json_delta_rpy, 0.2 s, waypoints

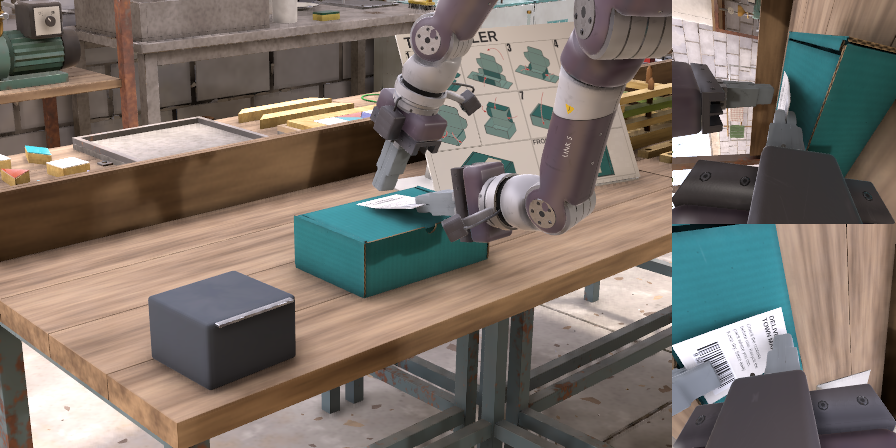R 632 -249 107, 38 -4 -92, 87 -33 37, 0. L 549 -221 95, 92 -33 -24, -22 8 -97, 0. Base. Camera -23 955 493, 50 -81 -31, -85 -52 0

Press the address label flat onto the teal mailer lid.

{"right": {"position": {"x": 0.5, "y": 2.2, "z": -15.2}, "rotation": {"roll": 0.1, "pitch": -0.2, "yaw": 0.1}}, "left": {"position": {"x": 0.5, "y": 0.2, "z": -1.2}, "rotation": {"roll": 0.3, "pitch": 0.7, "yaw": 0.0}}, "base": {"forward": -0.1, "left": 0.0, "turn_left": 0.0}}
